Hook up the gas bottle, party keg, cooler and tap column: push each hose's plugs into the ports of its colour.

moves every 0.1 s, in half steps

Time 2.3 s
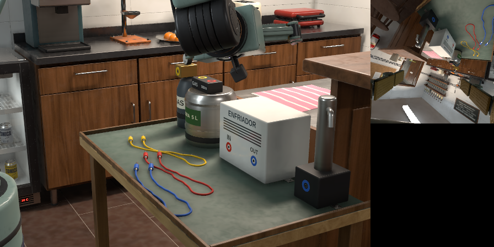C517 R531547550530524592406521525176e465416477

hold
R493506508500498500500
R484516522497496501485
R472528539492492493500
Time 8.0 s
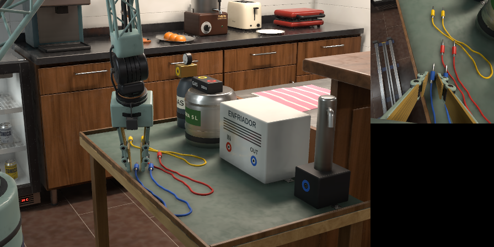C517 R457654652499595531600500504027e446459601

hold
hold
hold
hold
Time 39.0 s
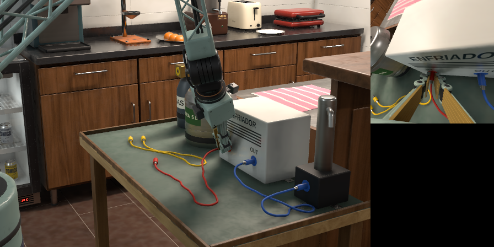C517 R525643663519583553542542419014e478465584

R505498504503502499500
R500498500
R495498496500502500500
R496498494
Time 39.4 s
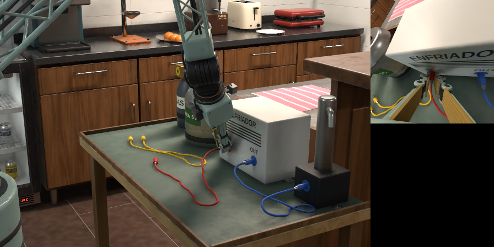C517 R525643663519582553541542419014e478465584

R496498494497498503514
hold
R498498495
hold
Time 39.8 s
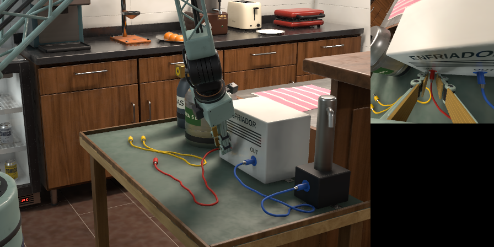C517 R525643662518583553542542419028e478464584

hold
hold
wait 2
R495484490
R488468479501498498500
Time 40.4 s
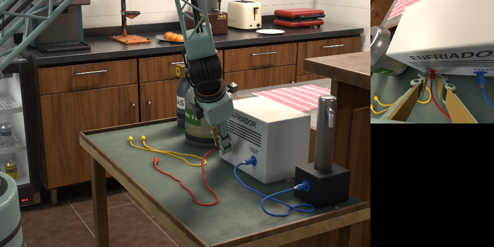C517 R524642662518583553542542419028e477463583

R465458473496484492500
R441466475490468486500
R420480485487456483500
R412494493485448482500
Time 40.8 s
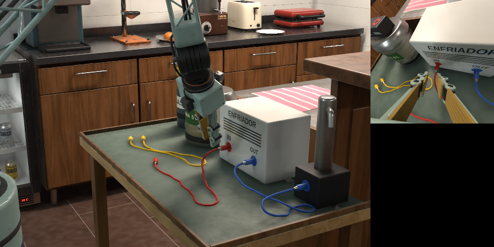C517 R513634657516584552561533428028e470454580

R408508498485444482500
R407508500485444482500
R407508500487446483500
R409508501489444483500
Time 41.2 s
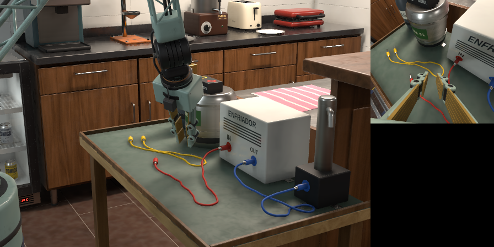C517 R493635657508587548589515457028e461451583

R409512501488444485500
R414516504490446486500
R427526509491454489500
R446534511494464492500
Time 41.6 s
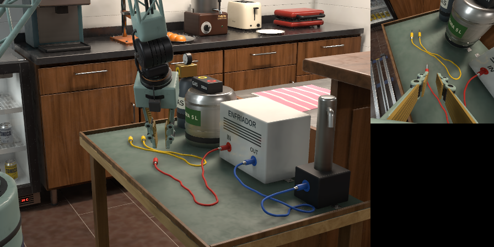C517 R475638658502590543600501493028e453450589

R468534512497478497500
R488526511
R501514504499498502500
hold
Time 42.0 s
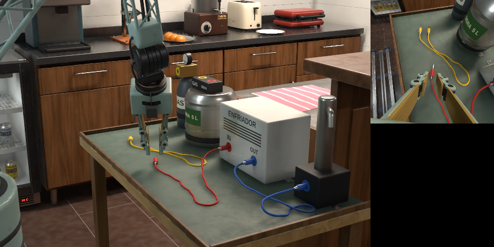C517 R471644660499591541600499503028e453455593

R500500500
hold
R500502500
R499508502
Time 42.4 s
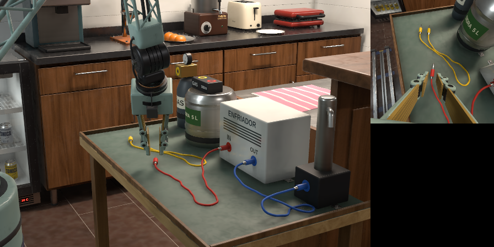C517 R471644660499591541600500503028e453455593

R499518508
R499530515499500502500
R499534516
R499532515
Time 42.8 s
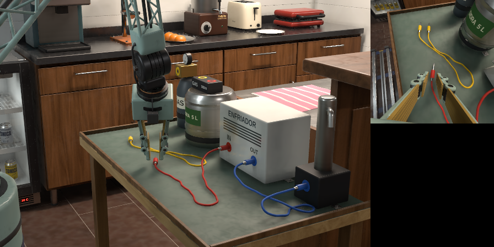C517 R471650662498591541600501503028e455460597

R500524513
R499516508
R499510504
R501504503
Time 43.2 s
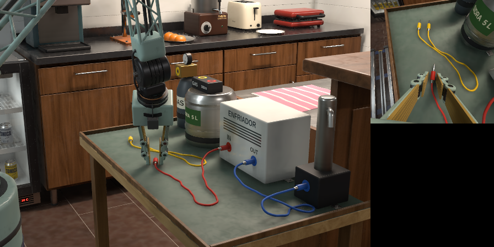C517 R471654664498591541600501504028e455464600

R501500503
hold
R500500500500500500472
R500500500
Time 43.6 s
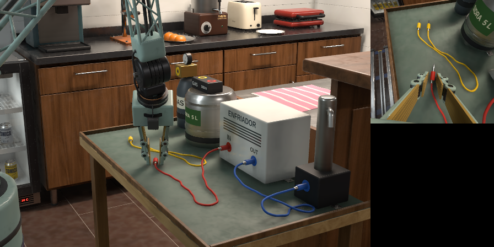C517 R471654664498591541600501503024e455464600

hold
hold
hold
hold
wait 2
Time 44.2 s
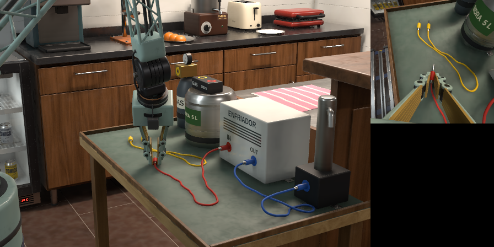C517 R471654664498591541600501503014e455464600

R500480500503500499500
R502458501504498499500
R510436508506490500500
R521428520511480499500
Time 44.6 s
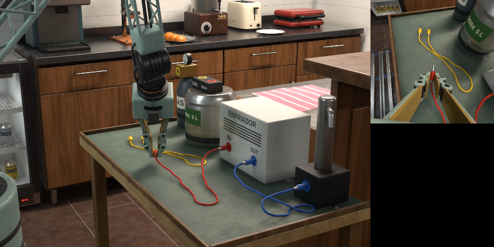C517 R472646665498590544600499506014e454458596

R526434524510474501500
R528448524510472501500
R528458524508470503500
R527456526506468500500
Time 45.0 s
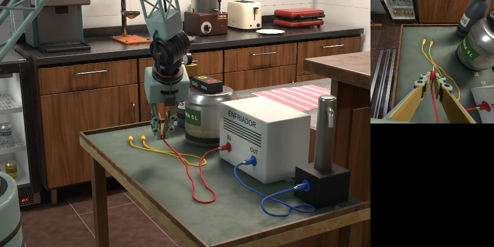C517 R478633671488587548596499527014e459453588

R527456526503468497500
R526460528502468494500
R526460530499468491500
R526460530496468488500
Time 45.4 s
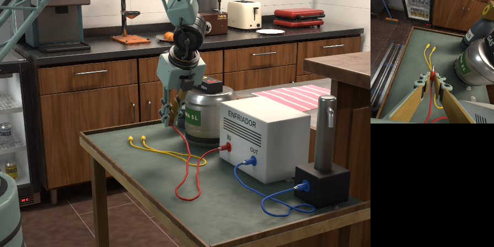C517 R484624676480588544587495549014e461453586

R526460530493468485500
R527458532492468480500
R526458534489468475500
R525460532486468472500
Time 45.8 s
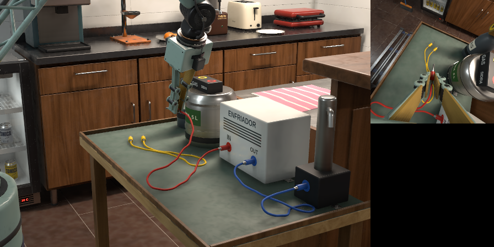C517 R489615683482593533571489570014e458452588

R523460533483470469500
R521460532482472466500
R521458532479472461500
R523460533480474459500
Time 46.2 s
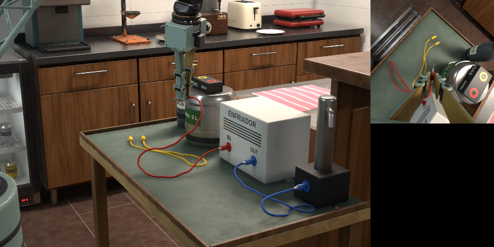C517 R495606690498598517550486585014e449452593

R520460534479476455500
R518462534480478453500
R516460533480480449500
R518462534480480447500
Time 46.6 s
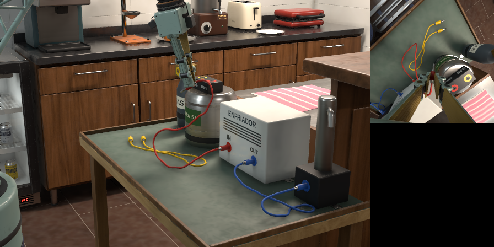C517 R500597697527596505530487594014e437454600

R518464534481480445500
R517466531483480444500
R517466531486480442500
R517466529488480441500
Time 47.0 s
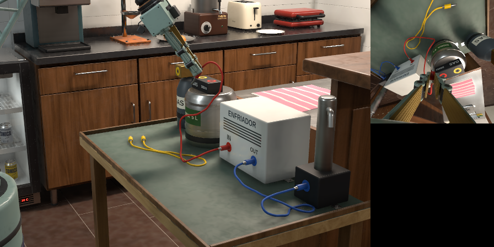C517 R504589704560580500511491599014e425458608

R519470530490478442500
R525472532492476442500
R528474535493476445500
R525494532497482459500
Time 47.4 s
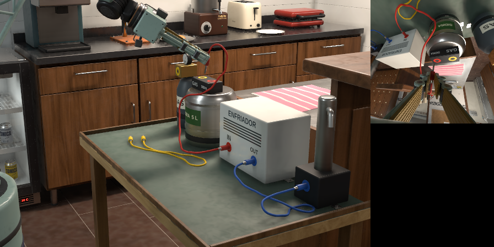C517 R510581711586550509492496600014e418463615

R518520523498488476500
R509532511498494489500
R501528503
R498516499
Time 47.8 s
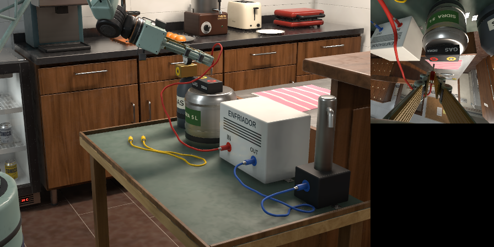C517 R513586714591540513487498599014e418471620

hold
hold
hold
hold
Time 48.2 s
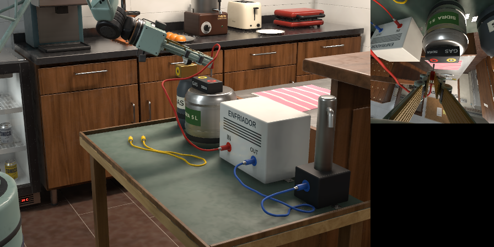C517 R513586714590541513487498599014e418471620

hold
hold
R502508501498500499500
R503516499496500499500
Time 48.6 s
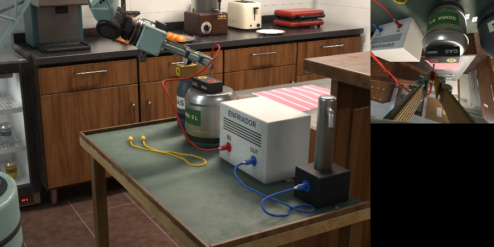C517 R513587714590541512487499599014e418471620

R502522501
R500522500
R500522500
R500522500
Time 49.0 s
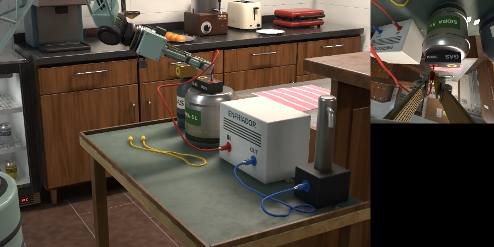C517 R513592714591540512487500599014e418475622

R500524500499498502500
R500526500
R500528500501500504500
R498526499500500506500
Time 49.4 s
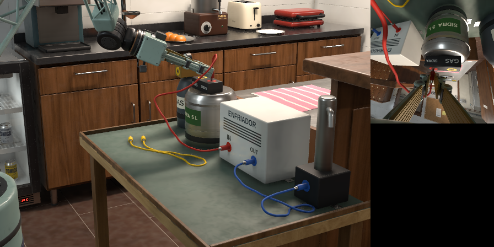C517 R513595714591540512487500599014e419477624

R500530500497500508500
R500526500
hold
hold
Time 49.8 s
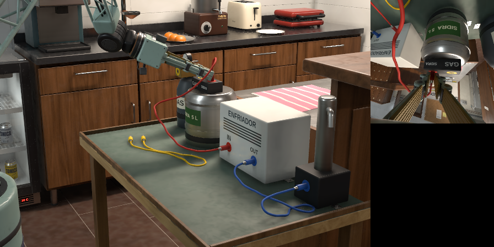C517 R513597714591541512487500599014e419478624

hold
hold
R500518500
R500522500
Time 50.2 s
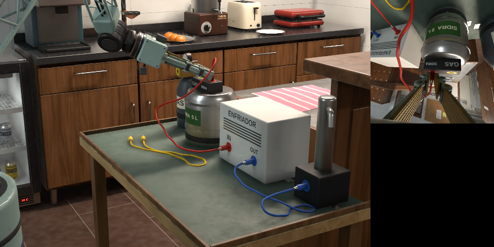C517 R513597714590541512487500599014e419478624

R500518500499498502500
R500512500
R500504500499500504500
R500498500
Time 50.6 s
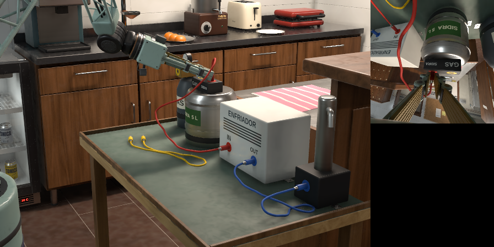C517 R513597714591540512486500599014e419478624

R500496500500500500500
R500496500501500498514
R500498500
R500500500
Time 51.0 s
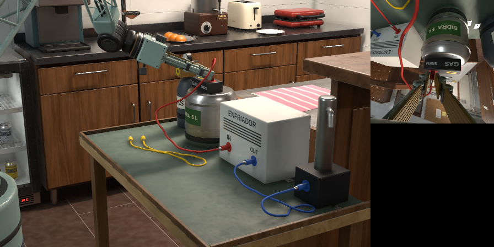C517 R513597714591540512487500599025e419478624

hold
hold
hold
hold
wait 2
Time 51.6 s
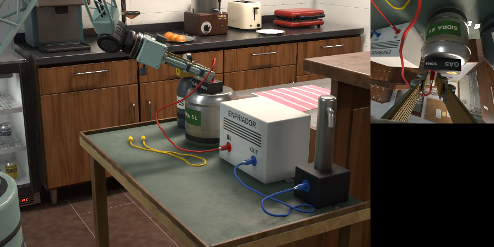C517 R513597714591540512487500599028e419478624

R486490497
R467480497
R441476501504506506500
R426486506510514514500
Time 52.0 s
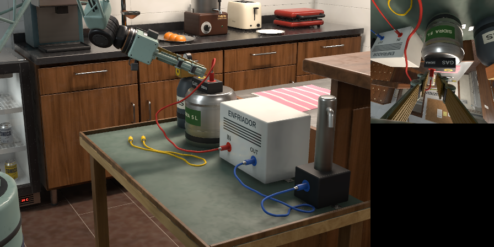C517 R504594714590542511489497599028e414474623

R420494513517524525500
R420502519523532533500
R423508522526536536500
R424512525528536537500
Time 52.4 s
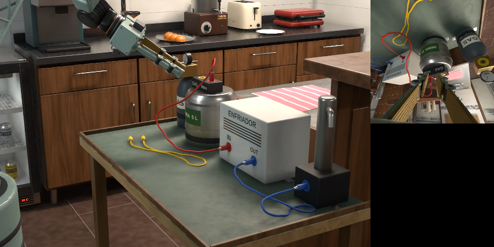C517 R486594718580561500515480597028e407473623

R426514523528536537500
R427518522527534539500
R427522522527534539500
R430524520527534539500
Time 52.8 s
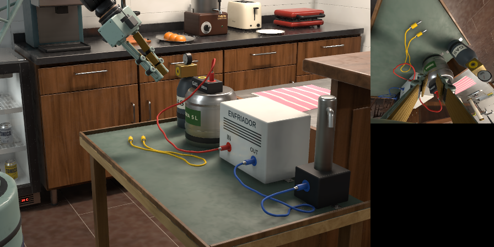C517 R473597722563577496542470586028e406473624

R431532517527534539500
R434538509529534539500
R440546503529534539500
R446554496529534539500
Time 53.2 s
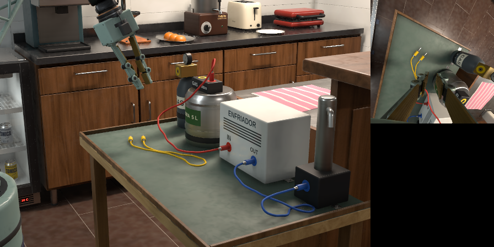C517 R457607724538592501572470562028e408471622

R458564488529534539500
R465568479529534539500
R476572473528534541500
R483574471528534541500
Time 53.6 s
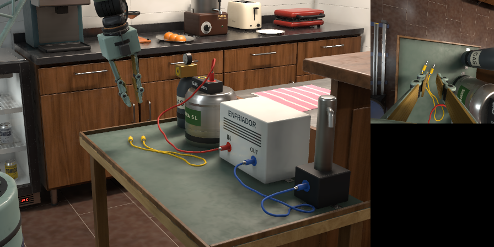C517 R449622720515598514592481535028e415467618

R490570473526530536500
R493560477521526532500
R494556481518522527500
R496560488514516520500
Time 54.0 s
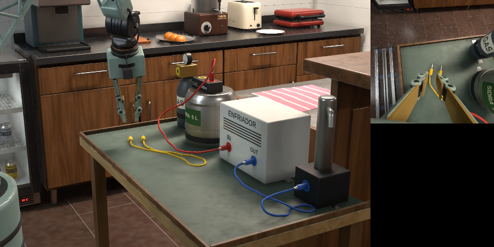C517 R447635715500596528599496515028e424466615

R498558493508510513500
R498544499
R499524504
R499510504
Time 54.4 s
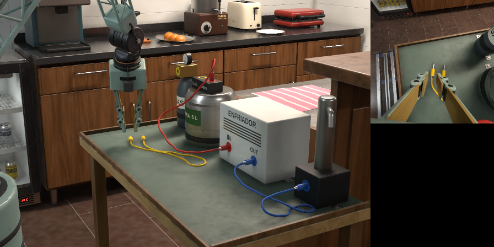C517 R446643716496595530599500513028e428472618

hold
hold
R500506500506500502500
R500516500509502503500
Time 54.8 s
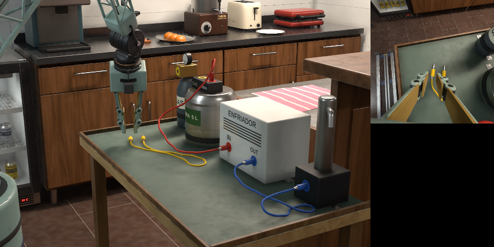C517 R446645716496595532599500512028e428472618

R500518500512500502500
R499514502512500502500
R501512503512500502500
R501512503510500501500
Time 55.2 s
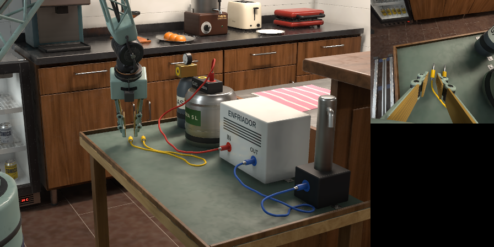C517 R446648716495591540599501512028e430473618

R501514504510500501500
R499520508
R501528511
R499524510
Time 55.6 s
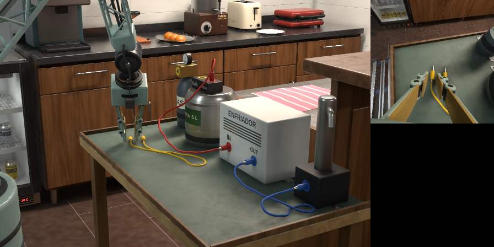C517 R446653718494590543599501512028e432477620

R499514508
hold
R499502502
R500500500501502498472
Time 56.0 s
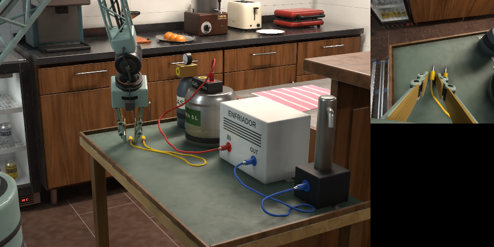C517 R446654718494590543599501512028e432479621

hold
R500500500500500500500
R500500500
hold
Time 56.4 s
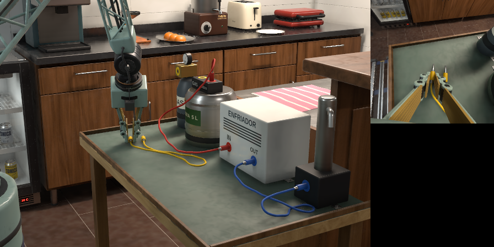C517 R446654718495590543599500512014e431478621

hold
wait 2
R500480500502500501500
R500460500502502501500
R503442503501510509500
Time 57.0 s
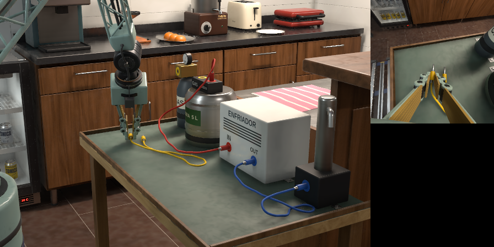C517 R447649719495589545599500511014e431475619

R509438510498518518500
R515442518497520522500
R518446523495520521500
R518454527494522519500
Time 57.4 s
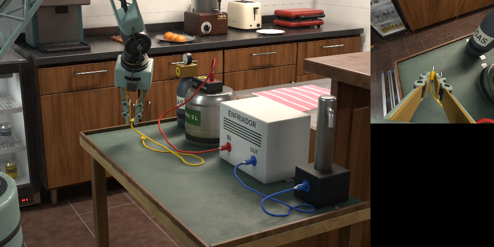C517 R449637722489589544599514496014e434470615

R517454531492522516500
R518454534492522512500
R518456534490524509500
R518454534489526507500
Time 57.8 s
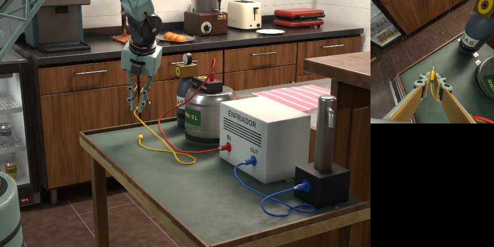C517 R453627729487591539595523478014e435470614

R517454536489526502500
R517456537488528498500
R517456536489530494500
R517456536489534490500
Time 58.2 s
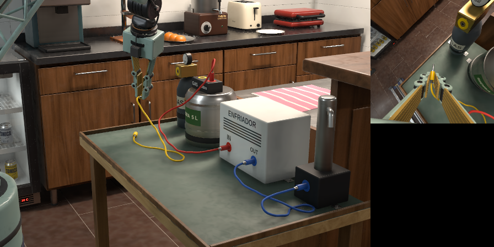C517 R457617736493595532588521457014e432471616

R517456536490536486500
R515458537493536483500
R516460535496536482500
R516464533498534480500
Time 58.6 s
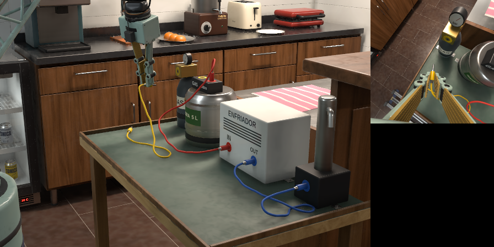C517 R461607744510596525575509434014e425474620

R517470529501534479500
R520476528503534478500
R522480529503534478500
R528488529505530480500
